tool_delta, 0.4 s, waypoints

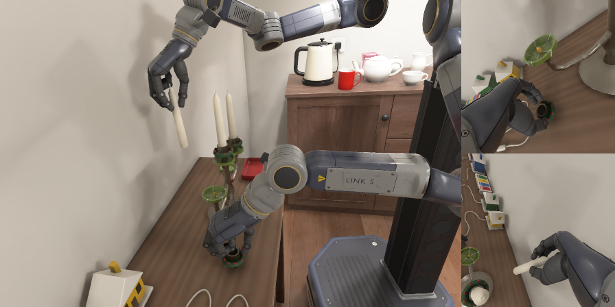R -153 185 612, 0 100 0, -89 0 -45, 11, tips 15 32 125, 24 58 125, 6 58 126, -10 41 61, -21 40 55. L -46 457 412, -1 100 0, 100 1 -6, 36, tips 15 -22 124, 24 -73 125, 6 -73 125, -10 -41 61, -22 -40 55. Base. Camera 1288, -5 48 88, 99 11 0

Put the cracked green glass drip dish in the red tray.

R500500500500500500489t500504499i499498500m500497499r500500500l500500500 L521469395500500500534t500517500i500483500m500483500r500500504l501501505 B500500500
